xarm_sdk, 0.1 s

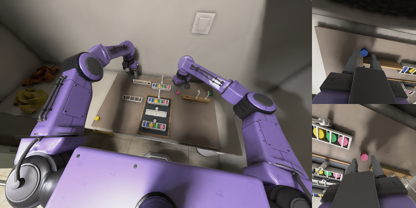R 591 -74 66, 0 0 -100, 48 -88 0, 42. L 669 268 66, 0 0 -100, -2 -100 0, 41. Base. Head 9 59. Camera 117 10 629, 51 8 -86, 15 -99 0
right.set_servo_cartesian([590.8, -73.5, 66.0, -179.9, -0.1, 28.7])
right.set_gripper_position(382)
left.set_servo_cartesian([669.3, 268.0, 66.0, 179.9, -0.2, -1.4])
left.set_gripper_position(370)
base.move(0.0, 0.0, 0.0)
head.move(8.7, 59.0)

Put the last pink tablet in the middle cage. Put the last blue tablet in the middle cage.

right.set_servo_cartesian([591.2, -74.5, 48.8, -179.9, -0.1, 28.7])
left.set_servo_cartesian([667.5, 267.7, 48.7, 179.9, -0.1, -1.4])
head.move(8.7, 58.9)
